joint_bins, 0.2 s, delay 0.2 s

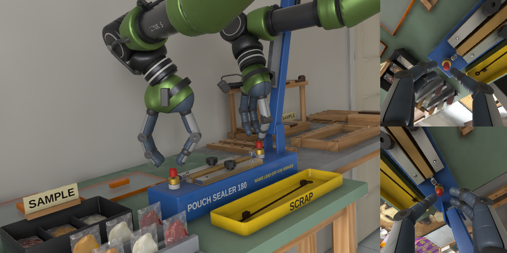R joints -12 9 77 19 -112 40, 468 -124 117, 10 -9 -99, 90 -42 13, 24, tips 0 -21 145, 12 20 147, -12 20 147. L joints -7 7 78 27 -108 51, 464 135 115, 7 6 -100, -76 -65 -9, 24, tips 0 21 145, 12 -20 147, -12 -20 147. Torso joints 830. Base. Camera -113 570 292, 75 -64 -17, -66 -75 -9

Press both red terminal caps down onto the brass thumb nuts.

127 128 126 127 132 128 48 128 128 128 128 128 128 128 128 128 128 128 126 128 130 127 48 128 128 128 128 128 128 128 128 128 128 128 128 128
